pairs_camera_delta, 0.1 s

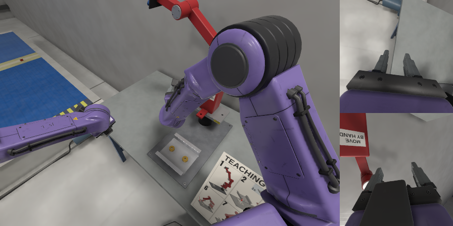R 52 -114 678, 21 -60 77, -95 7 31, 80. L -294 71 677, -28 26 92, 65 -66 38, 42. Base. Head -18 48. Camera 747, 0 -67 -74

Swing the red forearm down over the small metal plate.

R: position x=+7 y=-46 z=-11 rotation rx=+3.4 ry=+8.7 rz=+0.5 | L: position x=+0 y=+0 z=+0 | base forward=+0 left=+0 turn_left=+0.0 | head pan=+0.2 tilt=+0.0
